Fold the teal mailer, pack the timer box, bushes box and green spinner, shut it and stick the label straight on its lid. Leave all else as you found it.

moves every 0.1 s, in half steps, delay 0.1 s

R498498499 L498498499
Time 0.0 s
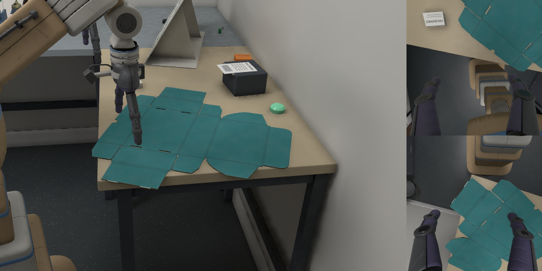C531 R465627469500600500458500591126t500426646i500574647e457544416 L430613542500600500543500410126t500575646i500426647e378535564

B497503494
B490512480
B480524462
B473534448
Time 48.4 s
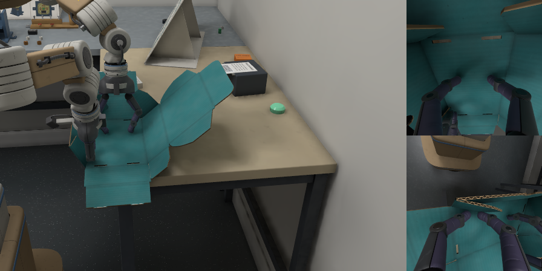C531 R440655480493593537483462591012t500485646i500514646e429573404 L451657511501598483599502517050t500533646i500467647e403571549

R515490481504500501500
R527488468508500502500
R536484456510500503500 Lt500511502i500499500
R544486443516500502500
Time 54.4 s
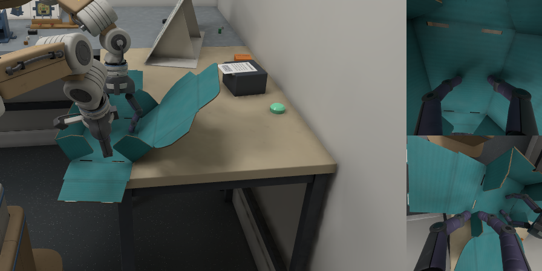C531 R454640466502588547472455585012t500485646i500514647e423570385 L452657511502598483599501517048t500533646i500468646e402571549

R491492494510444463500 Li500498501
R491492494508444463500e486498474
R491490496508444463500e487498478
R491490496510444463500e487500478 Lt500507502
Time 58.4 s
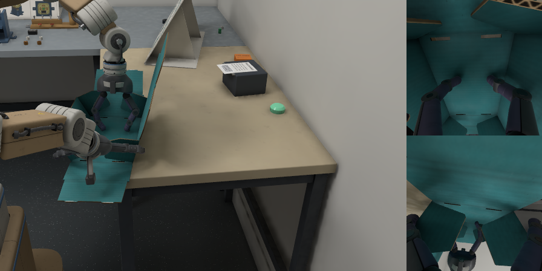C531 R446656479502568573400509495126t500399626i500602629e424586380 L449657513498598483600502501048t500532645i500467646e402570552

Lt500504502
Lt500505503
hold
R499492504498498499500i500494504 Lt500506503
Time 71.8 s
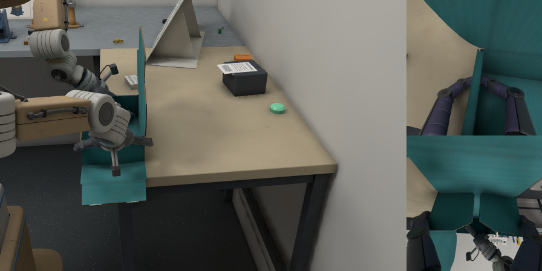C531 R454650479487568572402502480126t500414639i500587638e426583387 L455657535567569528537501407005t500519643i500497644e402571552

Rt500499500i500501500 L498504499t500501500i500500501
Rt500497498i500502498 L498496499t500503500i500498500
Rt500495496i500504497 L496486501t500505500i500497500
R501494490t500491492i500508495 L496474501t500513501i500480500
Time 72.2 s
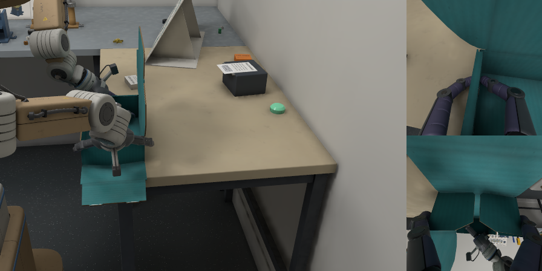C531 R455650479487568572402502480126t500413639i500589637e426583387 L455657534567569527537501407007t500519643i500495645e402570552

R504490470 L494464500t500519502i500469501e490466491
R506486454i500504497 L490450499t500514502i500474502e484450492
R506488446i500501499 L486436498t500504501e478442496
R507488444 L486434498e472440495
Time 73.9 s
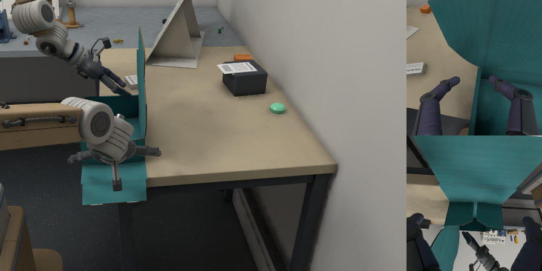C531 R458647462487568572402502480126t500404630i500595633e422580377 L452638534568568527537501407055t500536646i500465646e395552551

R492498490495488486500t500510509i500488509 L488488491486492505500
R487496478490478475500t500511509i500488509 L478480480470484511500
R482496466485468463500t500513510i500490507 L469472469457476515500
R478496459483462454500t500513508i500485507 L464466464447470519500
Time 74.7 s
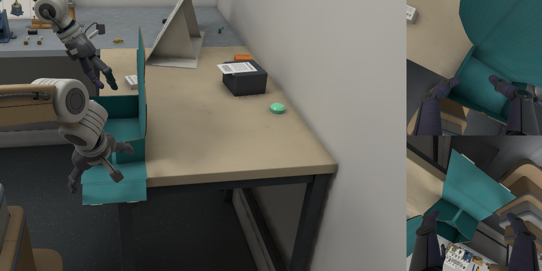C531 R453647450496582557425535444126t500426646i500571646e416570372 L443630523549587505563469429055t500536646i500464646e390548565

R476498465476456458500t500504500i500488500e487488488 L504504476467454531500
R479500476472456464500t500508500i500489500 L517514482474450535500
R481502487467454467500t500509500i500489500 L523520485478448536500
R481500493463452469500t500509500i500489500 L524522488480446536500
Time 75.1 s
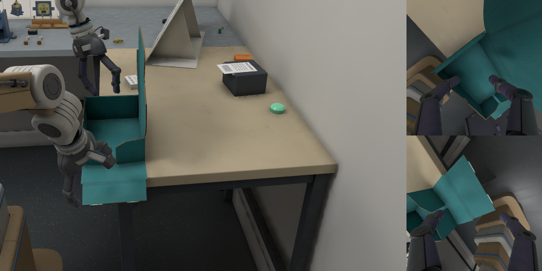C531 R448648441509591541463541417102t500436647i500555647e413567369 L443632517526596494591474467055t500536646i500464646e393552565

R480500497462452471500t500508500i500489500 L522522487480446536500e524530446
R480502497462454471500t500508500i500489500 L520524489481448534500e521530445
R481504495462452471500t500508500i500488500 L518534488483456526500
R481504495462452471500t500508500i500488500 L512550493487470519500
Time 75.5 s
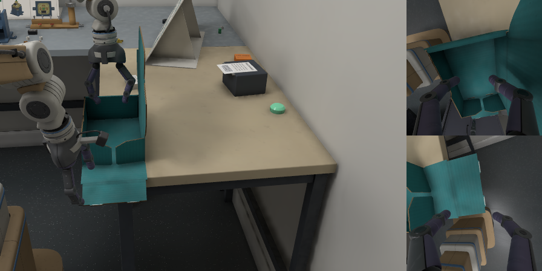C531 R446649440517596522497523403081t500446647i500544647e415559378 L447636514506599488600495502055t500536646i500464646e398558555

R480504497462454471500t500509500i500488500 L505564497494484509500
R478504496462454471500t500509500i500495500 L500574500
R479504494462454471500t500509500i500495500 L498568501
R481504495463456474500t500511500e511482592 L497550503
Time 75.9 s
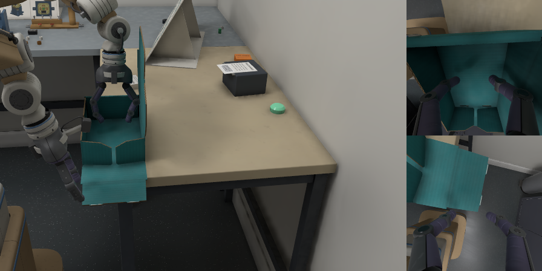C531 R442650438533594504533492406057t500457647i500531647e418553392 L449650513499598482598505517055t500536646i500464646e402569552

R483502495465462483500t500512500e506484588 L498532501
R486500496469472492500t500504499i500492498 L496522501
R492500498480486497500t500513496i500479493 L496518501t500502501
Rt500502500i500501500
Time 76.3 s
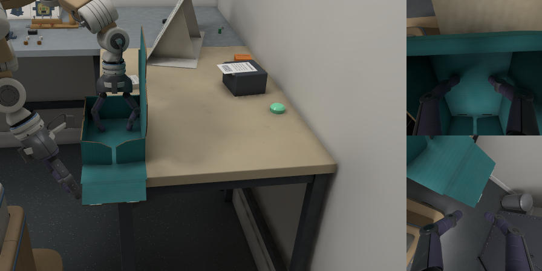C531 R439651436546588491555464425039t500469646i500525646e419549409 L449657513501598482598502517054t500535645i500464646e403573553

hold
Lt500503502
Lt500504502i500500501
hold
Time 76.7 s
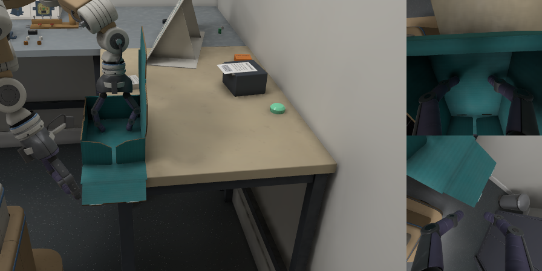C531 R439651436546588490555463426039t500471646i500527646e420550411 L449657513501598483598502517054t500534645i500463646e403573553

R498506501499500498500 Lt500505502
R498522501496502491500 Lt500506502i500501501
R499534502494502482500
R503540503495502474500e510548612 Lt500507503
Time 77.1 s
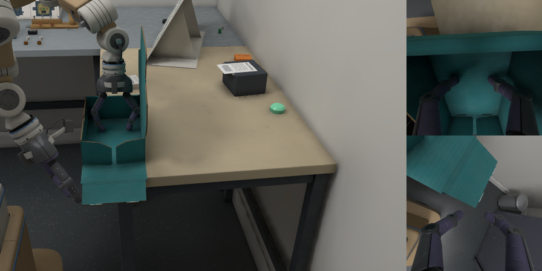C531 R439655436550586488553459426040t500471646i500528647e421552416 L449657513501598483598502517054t500534645i500464646e403573553

R513534506501498473500e500548601
R525520507508494479500 Lt500508503
R530508504509494488500 Lt500509502
R531504502506498491500 L494518500
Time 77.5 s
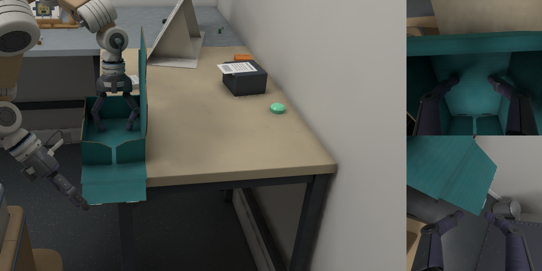C531 R444661437563577491547452426040t500471646i500528647e422560433 L449656513502598483598501517053t500534646i500464647e403573553

R520490501509502498500 Lt500510501
R509468496521506506500
R502448492533508515500 Lt500510501i500501500
R501436496545508524500 Lt500511501
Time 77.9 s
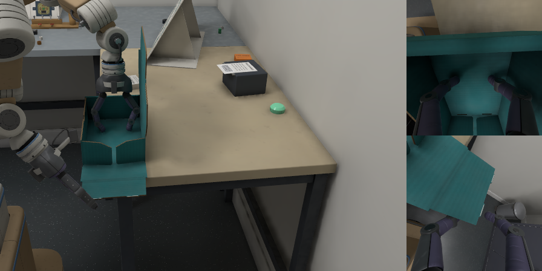C531 R447657437562578498546461420041t500470646i500528647e424559422 L449657513502598482598501517054t500535646i500464647e403573554

R499432510555504527500t500501499 Lt500511502
R500430525565500521500e432552273
R505434535565498513500t500501499e432580319
R514440541561500506500t500501500 Li500499501
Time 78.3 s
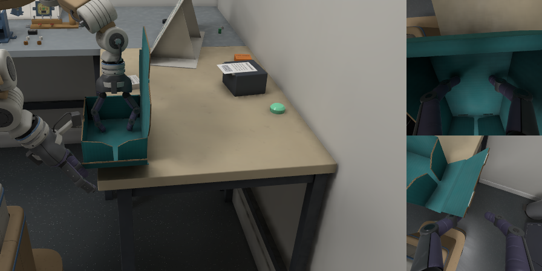C531 R447644440549582529546503411040t500471646i500528647e415558378 L449657513502598483598501518054t500536646i500465646e403573554

R526446550551504503500
R540452558540506506500
R552462561524504504500 Li500497500
R554472560509504496500 Lt500507501
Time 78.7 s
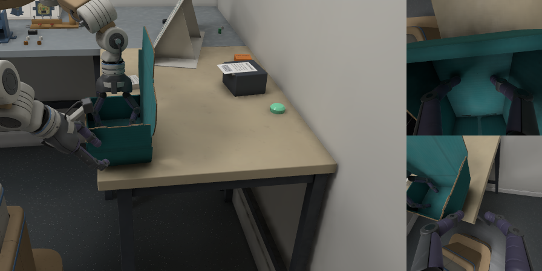C531 R454634451547571552543533416039t500472646i500528647e408568363 L449657513502598483598501518056t500539646i500466647e403573554

R554478556501504490500
R545484547497504489500t500499501e531480554 Lt500506501i500497501
R533488533 Li500497501
R514492516499502496500
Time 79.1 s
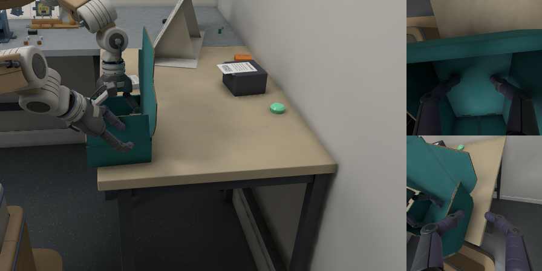C531 R465630462552568551543531415039t500472646i500528647e415565374 L450657513502598483598501517056t500538646i500465646e403573554

Rt500499500 Lt500506501i500496501
R498498501
Lt500505501
R507498506t500490500i500508500
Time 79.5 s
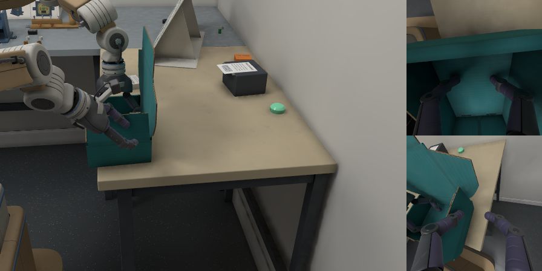C531 R466630463553567551543531415040t500472646i500528647e417564376 L450657513502598483598501517056t500538646i500465647e403573554

R522498510498496499500t500488499 Lt500504501
R535496517496494499500t500489499i500507500 Li500495500
R540496529494494498500t500493499 Lt500503501
R526496542490500497500
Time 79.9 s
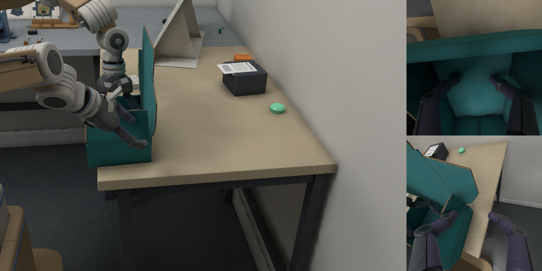C531 R470630464552568552545530416056t500462646i500535647e418565378 L450657513502598483598501517056t500538646i500465646e403573554

R500498556486510496500t500499500 Lt500503501i500495501
R481506563481520493500t500500501
R475522564476524489500t500500501
R477540556474526487500e510482660 Lt500502502
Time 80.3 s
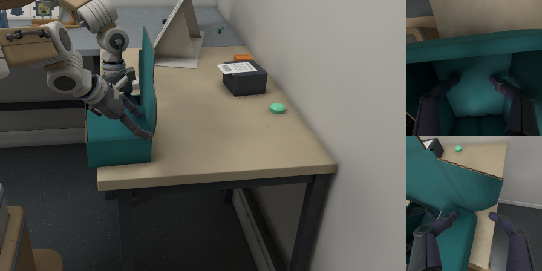C531 R472631476558572539539518410057t500462645i500536647e423560395 L450657513502598483598501517057t500537646i500464646e403573554

R480554536477524486500t500498501e503506646
R484558521483520485500e500524618
R490552506491512487500t500499501 Li500496501
R496540499494506490500 Lt500502501
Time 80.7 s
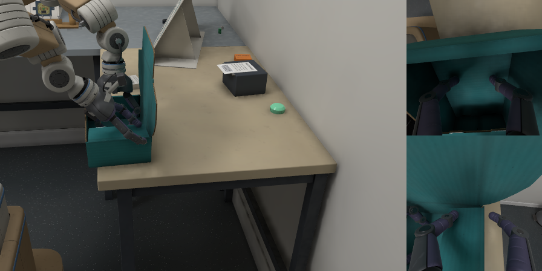C531 R469642482569570520526502403058t500461646i500536647e424560423 L450657513502598482599501517057t500537646i500463646e403573553

R499520498t500501500
Lt500501501
R498500499t500501500 Li500497501
hold
R499502498499502502500t500505500i500495500
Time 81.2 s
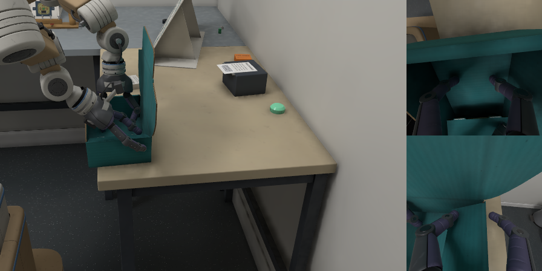C531 R469646482571568518525500403057t500462646i500536647e424563429 L450657513502598482599501517057t500537646i500463647e403573554

R499508496499504504500
R500512494498504506500t500505500i500495500
R502514492498504506500t500501500i500495500
R502514492498504506500i500495500 Lt500500501i500497501
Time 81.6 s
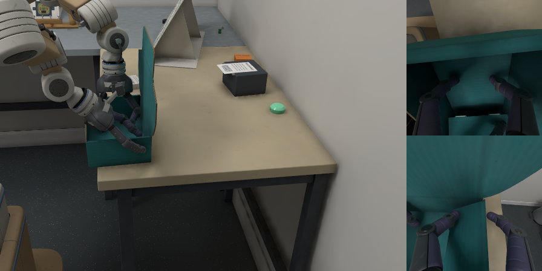C531 R469648482570570517523501403051t500464647i500532647e425564429 L450657513502598482599501517057t500537646i500464647e403573554

R502512492498504506500i500495500
R502514492498506506500i500495500
R502514494498506506500i500495500
R502514494497504505500i500495500
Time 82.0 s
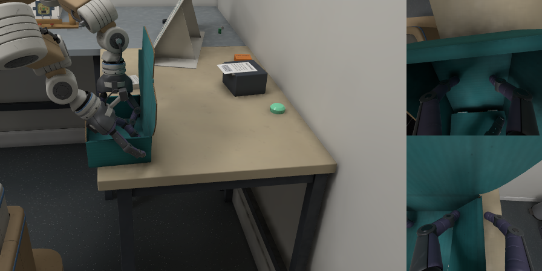C531 R469651480567573514519501402045t500464646i500526647e425566428 L450657513502598482599501517057t500537646i500464647e403573554

R502514494497504505500i500495500 Lt500499500i500498501
R502514494499504504500i500495500
R502514494499506504500i500495500
R502510494499504504500i500495500
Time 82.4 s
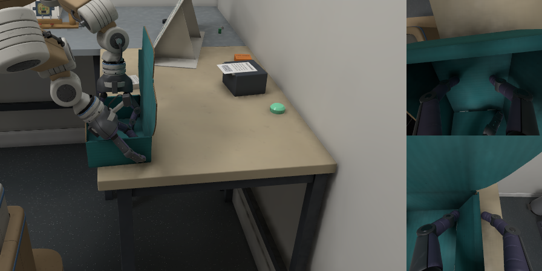C531 R470654479565575511517500401040t500464646i500521647e426568429 L450657513502598482599501517057t500537646i500464647e403573553

Ri500495500
Ri500495500
Ri500495500
R498496499i500495500
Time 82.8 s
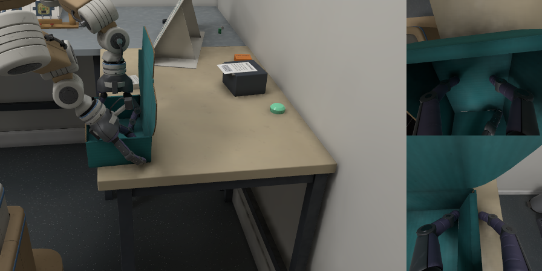C531 R470655478564576510515500401034t500464646i500514647e426569429 L450657513501598482599502517057t500537646i500464647e403573553

Ri500495500
Ri500495500 Lt500498501i500498500
Ri500497500
R498496499t500514497i500484492
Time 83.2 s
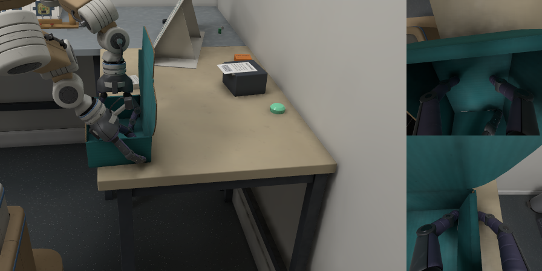C531 R470655478564576510515500401030t500463647i500510647e426569429 L450657513501598482599502517057t500537646i500464647e403573553

Rt500528492i500468479
Rt500537485i500457464 Lt500498501
Rt500532486 Li500499501
Rt500532486i500456464 Li500500501
